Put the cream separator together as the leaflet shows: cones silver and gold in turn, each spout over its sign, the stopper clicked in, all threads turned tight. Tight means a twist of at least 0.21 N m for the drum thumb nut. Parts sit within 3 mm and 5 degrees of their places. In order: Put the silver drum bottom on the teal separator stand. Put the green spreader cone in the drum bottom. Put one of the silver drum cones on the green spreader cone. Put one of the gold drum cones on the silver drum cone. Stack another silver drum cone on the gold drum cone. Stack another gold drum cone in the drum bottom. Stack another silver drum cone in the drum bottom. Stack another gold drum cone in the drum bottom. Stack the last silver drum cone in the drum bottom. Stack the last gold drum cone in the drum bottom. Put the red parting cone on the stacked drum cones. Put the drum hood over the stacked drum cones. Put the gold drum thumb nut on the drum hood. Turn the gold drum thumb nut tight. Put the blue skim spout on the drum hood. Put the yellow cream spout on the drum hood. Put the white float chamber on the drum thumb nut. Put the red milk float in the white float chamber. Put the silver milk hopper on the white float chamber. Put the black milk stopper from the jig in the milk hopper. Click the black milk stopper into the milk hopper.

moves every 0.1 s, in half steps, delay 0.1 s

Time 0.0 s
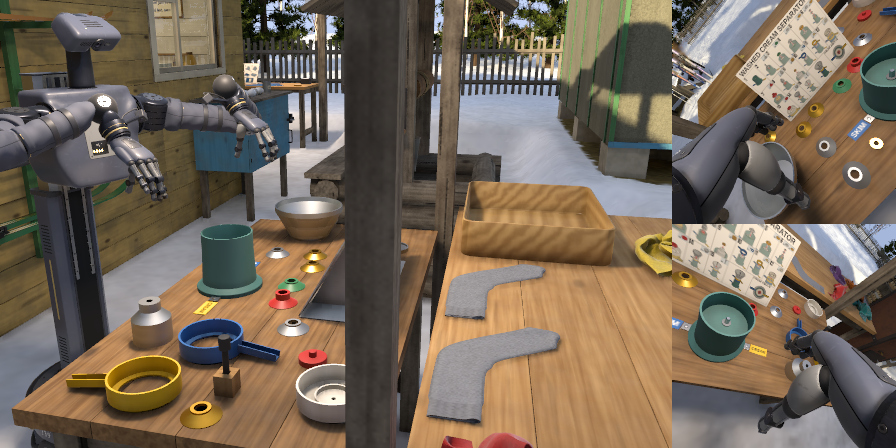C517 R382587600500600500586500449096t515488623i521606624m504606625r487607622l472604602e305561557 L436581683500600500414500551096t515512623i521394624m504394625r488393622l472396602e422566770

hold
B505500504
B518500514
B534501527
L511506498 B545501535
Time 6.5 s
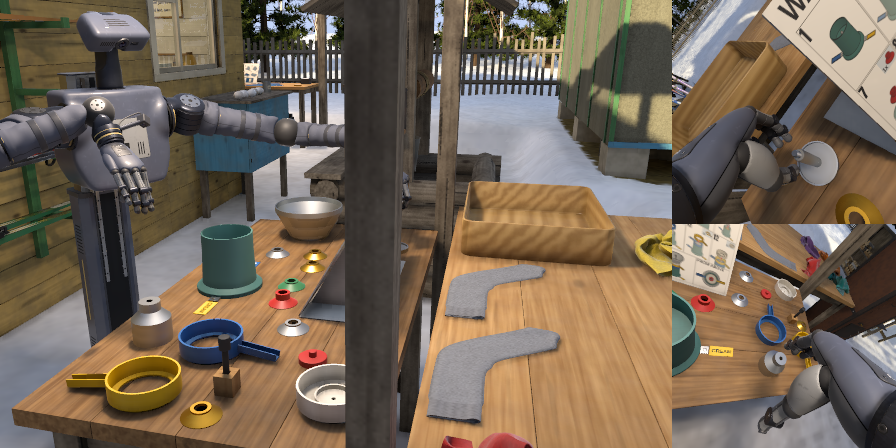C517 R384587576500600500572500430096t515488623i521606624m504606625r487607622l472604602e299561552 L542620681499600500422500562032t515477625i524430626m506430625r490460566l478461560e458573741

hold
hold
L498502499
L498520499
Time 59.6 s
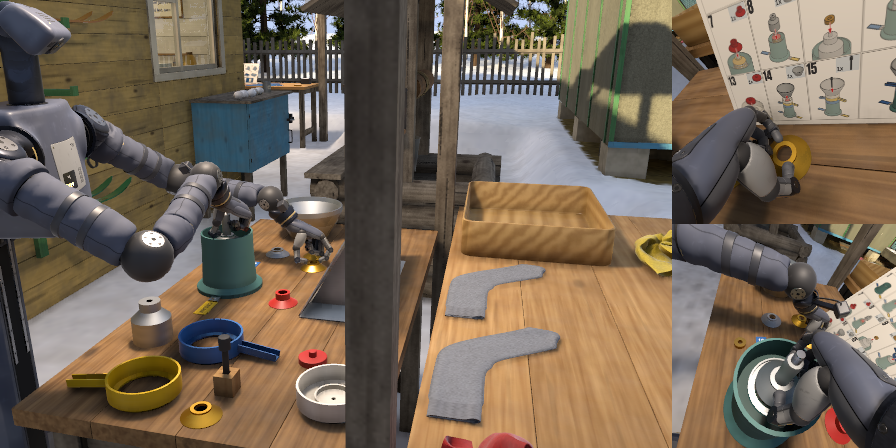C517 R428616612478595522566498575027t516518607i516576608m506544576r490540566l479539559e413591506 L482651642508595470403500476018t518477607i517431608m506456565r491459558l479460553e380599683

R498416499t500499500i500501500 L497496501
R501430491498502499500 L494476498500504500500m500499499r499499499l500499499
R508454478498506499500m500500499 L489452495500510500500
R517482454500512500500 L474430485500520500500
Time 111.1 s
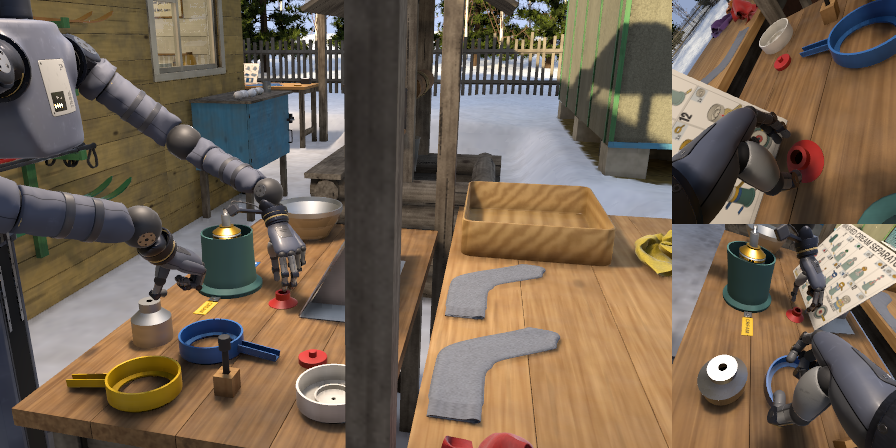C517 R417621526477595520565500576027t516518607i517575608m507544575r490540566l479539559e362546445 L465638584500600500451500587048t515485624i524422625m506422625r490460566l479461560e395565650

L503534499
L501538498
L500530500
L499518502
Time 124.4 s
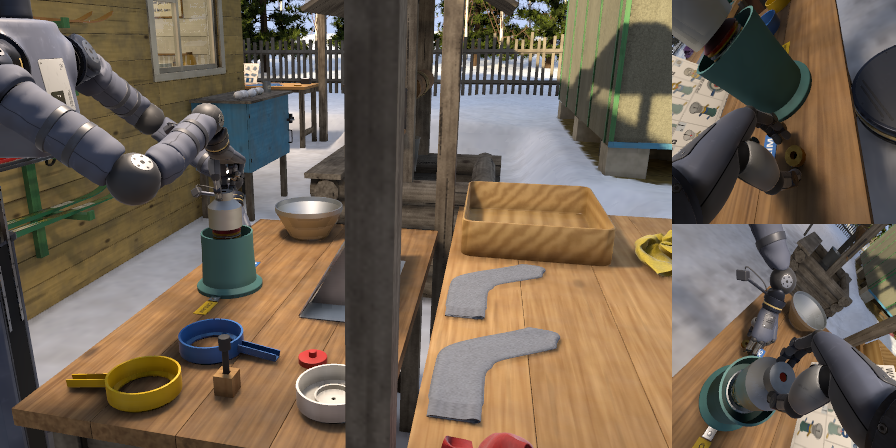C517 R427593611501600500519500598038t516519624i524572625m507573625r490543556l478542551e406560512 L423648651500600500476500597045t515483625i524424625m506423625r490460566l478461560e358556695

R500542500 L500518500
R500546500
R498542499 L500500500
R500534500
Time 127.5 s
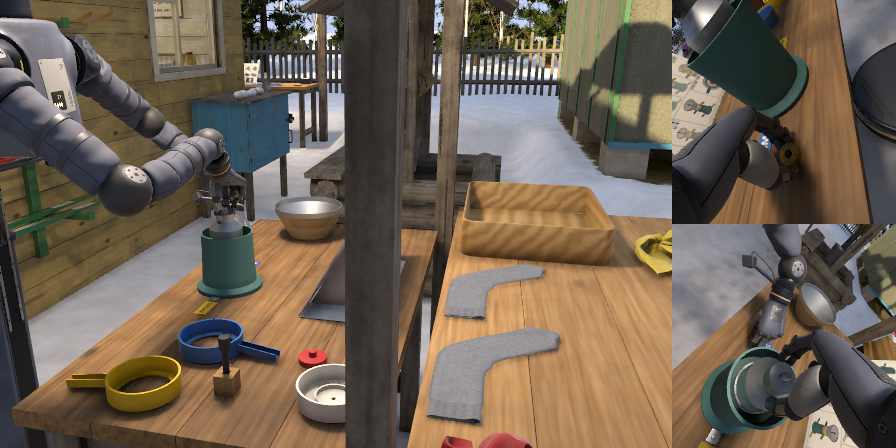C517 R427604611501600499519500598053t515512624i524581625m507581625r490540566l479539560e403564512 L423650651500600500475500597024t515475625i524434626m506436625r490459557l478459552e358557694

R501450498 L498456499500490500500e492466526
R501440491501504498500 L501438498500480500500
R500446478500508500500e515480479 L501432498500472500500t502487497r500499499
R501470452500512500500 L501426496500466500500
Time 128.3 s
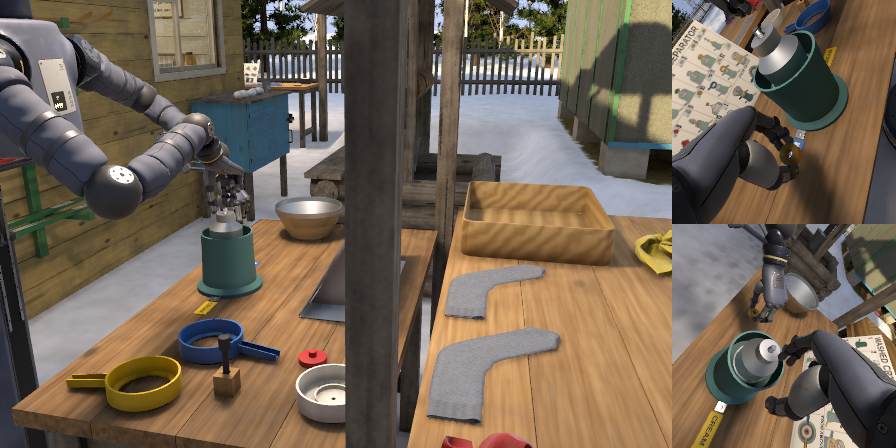C517 R429596591501600500535499594053t515512625i524581625m507581625r490540566l479539560e400563493 L423622649500600501440499580024t515475625i524434626m506436625r490457556l478458551e351537706

R504548406499524502500 L503426478497462501500
R505552409498522499500 L502428472499462502500
R505554409500522500500 L503432468499464502500
R506554410500524500500 L506436460500464500500
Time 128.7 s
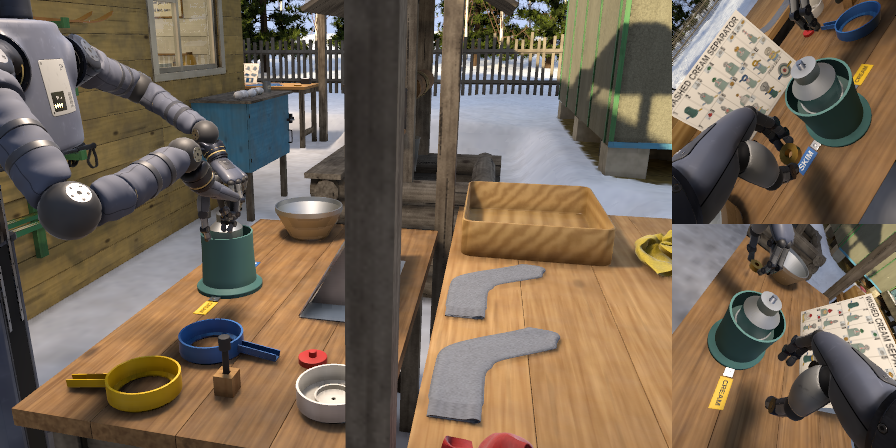C517 R430607571501600500551500586053t515512625i524581625m507581625r490540566l479539560e388565476 L424606643500600500421500561024t515475625i524434626m506436625r490457556l478458551e348532708

R506556410500524500500 L506440453500462500500
R505558409500522500500 L508448442500462500500
R506558410500522500500 L510458436500464500500
R505558411500524500500 L509472431500464500500
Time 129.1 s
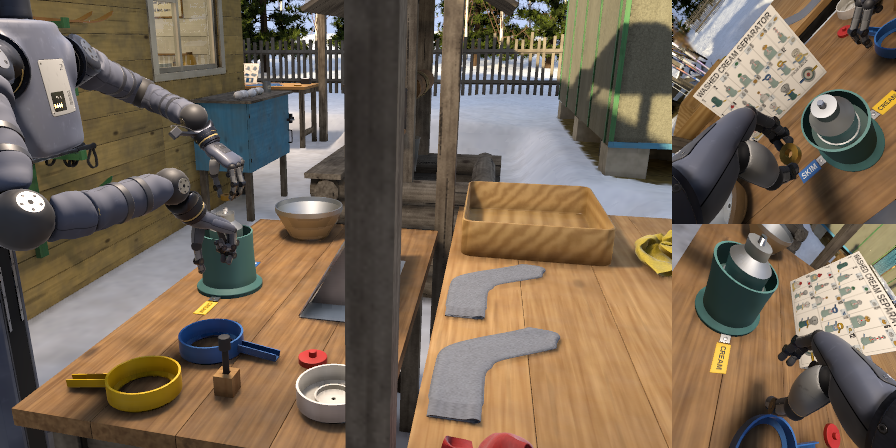C517 R431621549500600500567499574053t515512625i524581625m507581625r490540566l479539560e375564464 L426594630500600500406500534024t515474625i524434626m506436625r490457556l478458551e354539704

R504558413500524500500 L509484426500464500500e563574447
R505558416500522500500 L509494426500464500500e566576436
R506554421500520500500 L508502432500468500500e559570431
R503542439500516500500 L503510449500476500500
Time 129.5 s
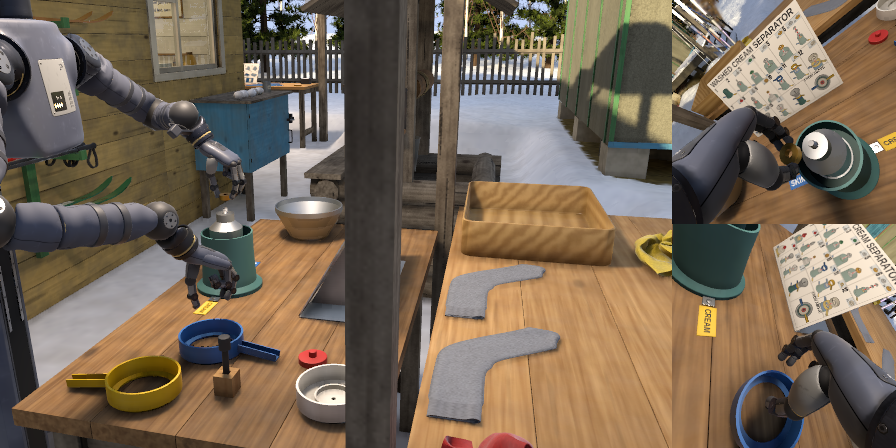C517 R432632533500600501577499564053t515512625i524581625m507581625r490540566l479539560e366562457 L428593616500600500401500512024t515474625i524434626m506436625r490457556l478458551e367555692

R502528458500512500500 L504510466500484500500
R501514481 L501508484502492501500
R499504494
L499500502500500500500
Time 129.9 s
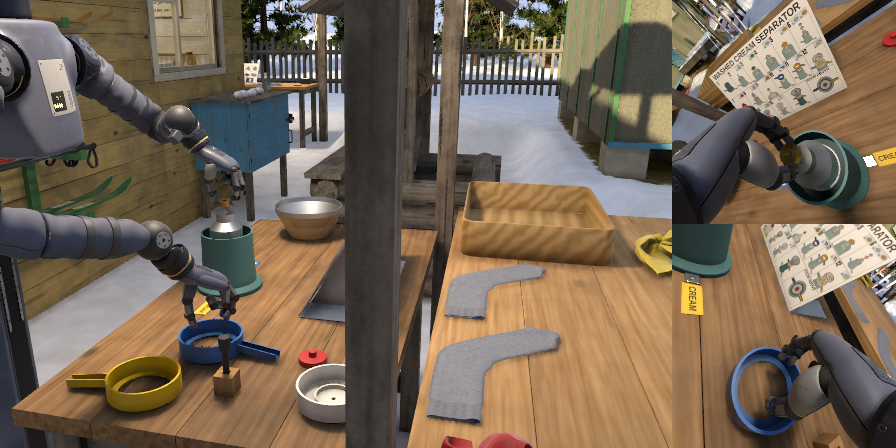C517 R432636528500600501580499560054t515512625i524581625m507581625r490540566l479539560e363562455 L428595612500600500400500504024t515474625i524434626m506436625r490457556l478458551e371560686

hold
hold
L499504502
L499510502
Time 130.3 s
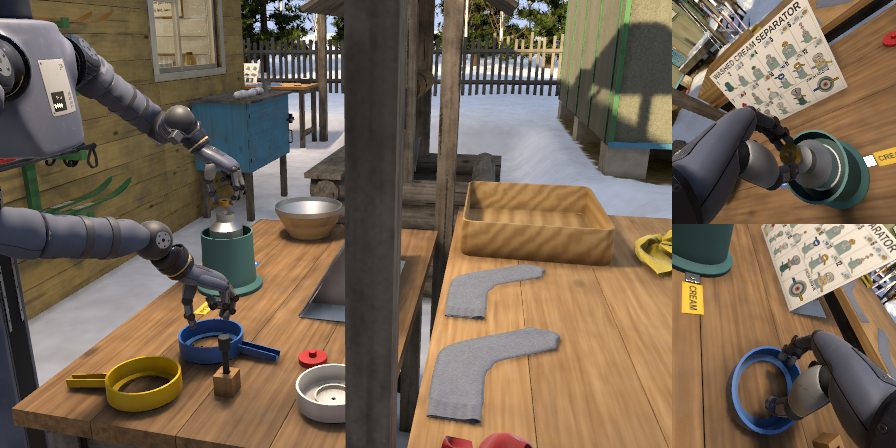C517 R432636528500600501580499560054t515512625i524581625m507581625r490540566l479539560e363562455 L428595612500600500400500504024t515474625i524434626m506436625r490457556l478458551e370560686

L499512504
L501510503
L499508502
L498508499
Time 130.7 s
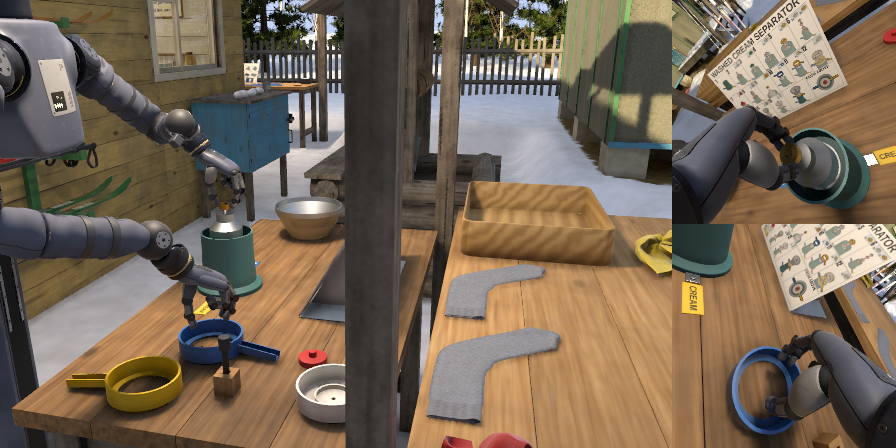C517 R432636528500600501580499560054t515512625i524581625m507581625r490540566l479539560e363562455 L428597612500600500400500504024t515474625i524434626m506436625r490457556l478458551e369560686

L500508500
L500506500
hold
hold
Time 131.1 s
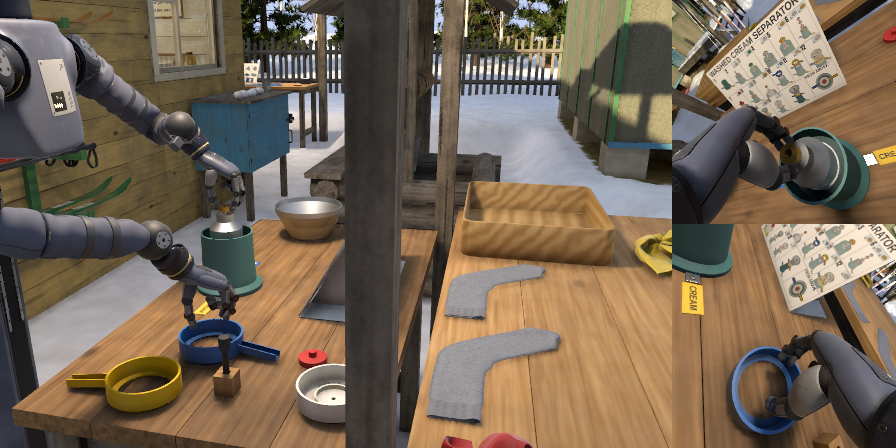C517 R432636528500600501580499560054t515512625i524581625m507581625r490540566l479539560e363562455 L428598612500600500400500504024t516474625i524434626m506436625r490457556l478458551e369561686

L500500500500512500500t501486497i498508498r500499500
L500500500500526500500
L499502502500550500500i499509497
L499502502499572502500
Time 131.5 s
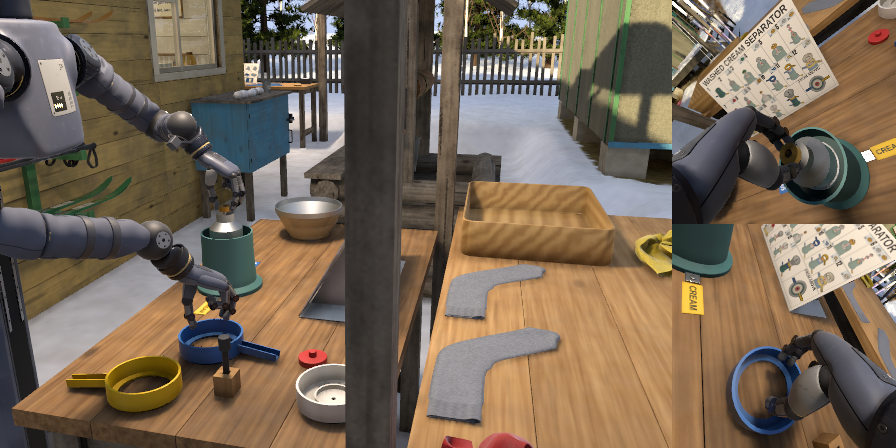C517 R432636528500600501580499560054t515512625i524581625m507581625r490540566l479539560e363562455 L428598612500600500403500524024t516474625i524434626m506436625r490457556l478458551e367557690

L497502501499586502500e498430545
L497502501499590502500
L499502502498588499500
L502502501498586499500
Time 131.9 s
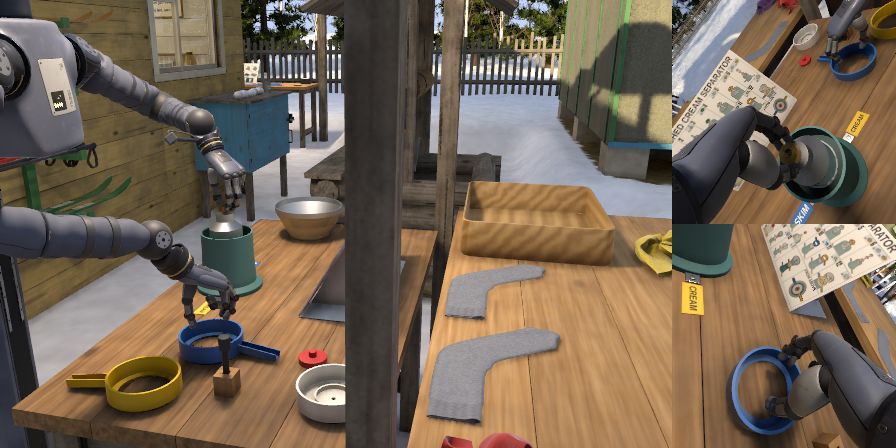C517 R432636528500600501580499560054t515512625i524581625m507581625r490540566l479539560e363562455 L428598612500600500443500582024t516474625i525434625m506436625r490457556l478458551e369544697

R500500500 L501502503499584502500
L500500500499584502500
L500500500500584500500t500488497i498507498
L500500500500566500500t500495499i499503499m500502499
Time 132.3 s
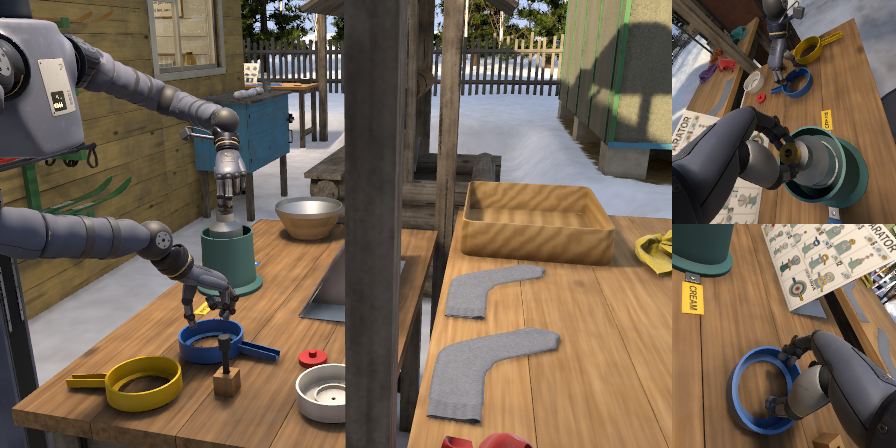C517 R432636528500600501580499560054t515512625i524581625m507581625r490540566l479539560e363562455 L428598612500600500500500600024t516474625i524434625m506436625r490457556l478458551e376542694

L499500502499542502500t500501500i500499500m500499500
L497500501499514502500t500502500i501499500m500498500
L497500501500486500500t500503500i500498500m500497500
L499500502501456498500t500504500i500496500m500496500
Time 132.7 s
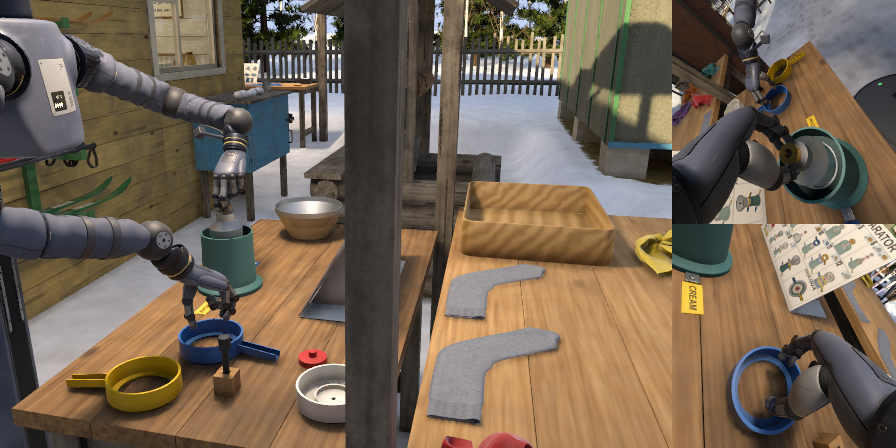C517 R432636528500600501580499560054t515512625i524581625m507581625r490540566l479539560e363562455 L428598612500600500502500600030t516477625i525431625m506433625r490457556l478458551e378542692

L499500502500432500500t500505500i500494500m500492500r500502503l501502502
L498500499500418500500i500495500m500492500r500501503l500501503e455508523
L498500499500412500500t499502500i499498500m500493500r500502506l501502506e450536509
R500500500 L499500497500408500500t499492500i499506500m500504500r500502508l501502507e446570490
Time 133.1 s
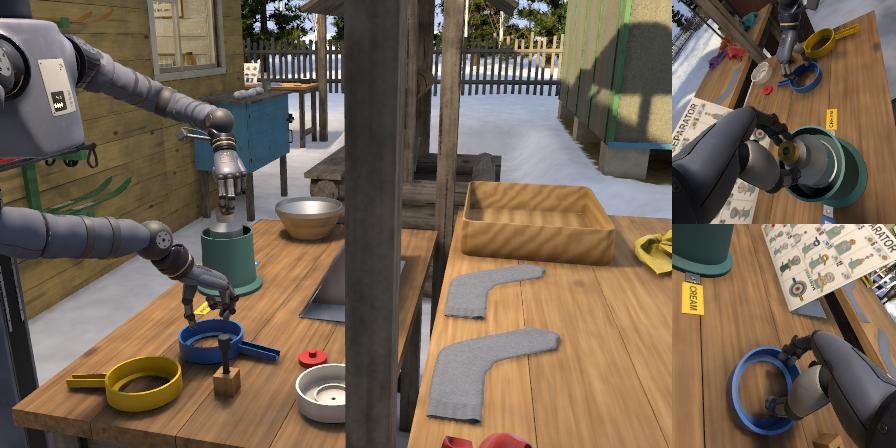C517 R432636528500600501580499560054t515512625i524581625m507581625r490540566l479539560e363562455 L428599612500600500445500583041t515481625i524426625m506424625r490459561l479460555e369545696

L499500497500400500500t499493500i499506500m500505500e444598464
L501498498500396500500t500493500i500506500e459600447
L502498501500402500500t500494500i500506500m500505500
L502500501501418498500t500497500i500501500m500505500
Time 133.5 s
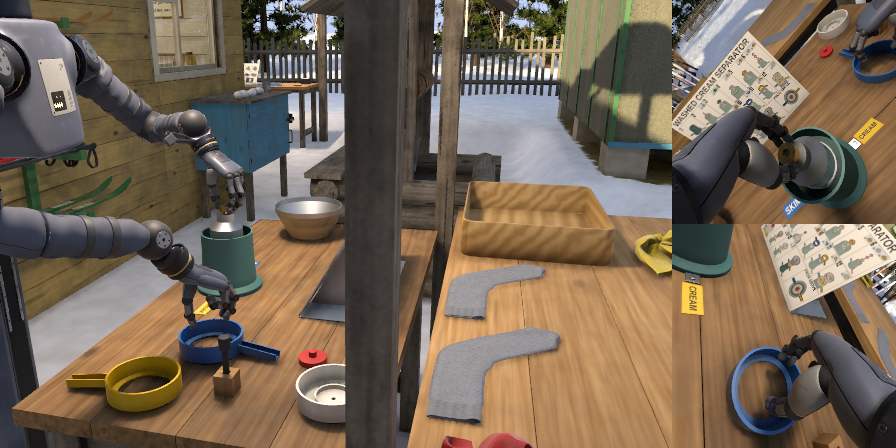C517 R432636528500600501580499560054t515512625i524581625m507581625r490540566l479539560e363562455 L428598612500600499403500526027t514474625i524433626m506431625r490460566l479461560e361564687

L502500501503442499500t501500499m500505500
L502500501502468501500t501494498i499503499m500501499
L500502500502498501500t501488497i499506498m500502498r500499498l500499498
L500502500502526501500t501489498i499505499r500500497l501500497
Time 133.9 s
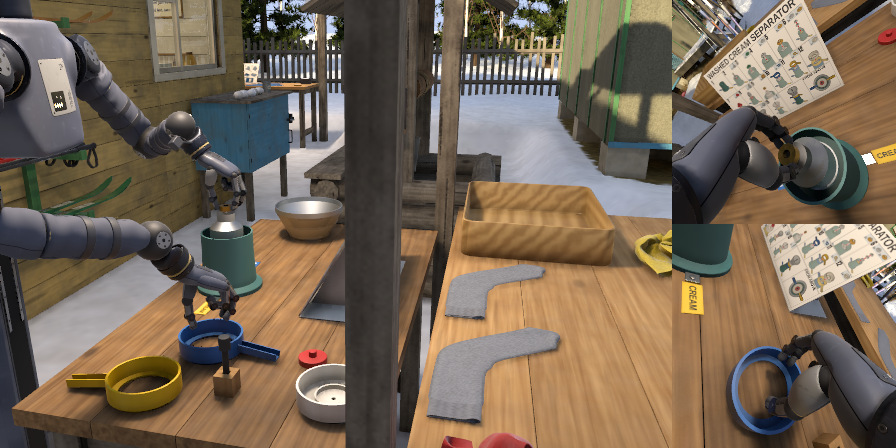C517 R432636528500600501580499560054t515512625i524581625m507581625r490540566l479539560e363562455 L428598612500600499401500511026t515473624i524433625m506431625r490460565l479461559e361570681

L499500502500556500500t501489498i499506499m500503499r500500497l501500497
L499500502500578500500t501489498i499507499m500504499r500500497l501500497
L501500503500590500500t500488497i499508498m500505499r500500497
L502502501498596499500t500486496i499509497m500506498r500500497l500500498
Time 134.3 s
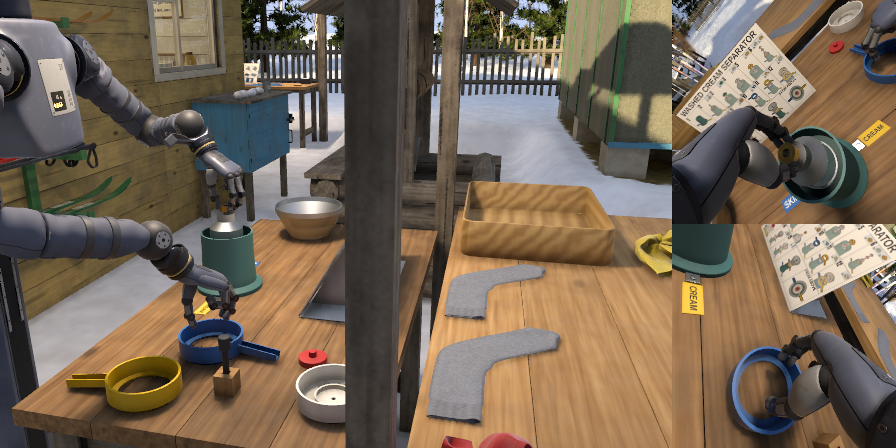C517 R432636528500600501580499560054t515512625i524581625m507581625r490540566l479539560e363562455 L428598612500600500417499557025t516472625i524433626m506432625r490460562l479461555e362559691

L502500501498596499500r500500497l500500498
L501500503500596500500i499508498l500500498
L502500501499594502500r500499497l500499498
L502500501497590501500
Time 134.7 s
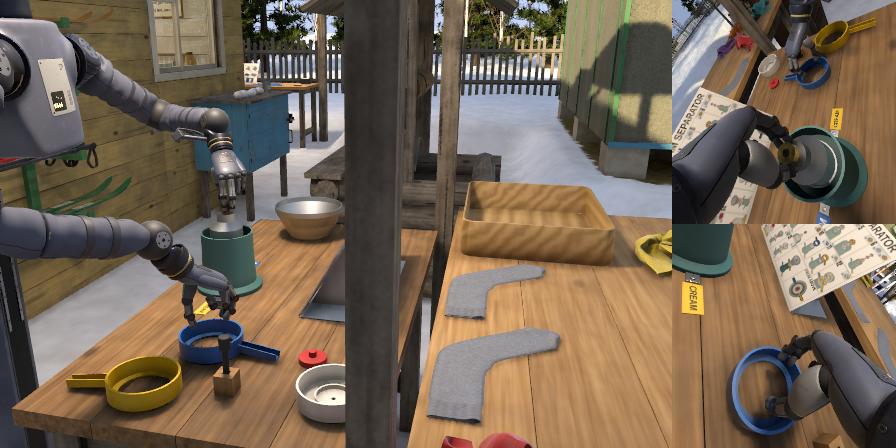C517 R432636528500600501580499560054t515512625i524581625m507581625r490540566l479539560e363562455 L428599612500600501473499596025t515472624i524433625m507432625r490460559l479461553e369551693

L500500500497574501500t500493498i500504499m500503499r500500499
L500500500500550500500t500501500i500501500m500501500r500501501l500501501
L500500500500522500500t500502500i500499500m500499500
L500500500500494500500t500503500i500497500m500497500r500500501
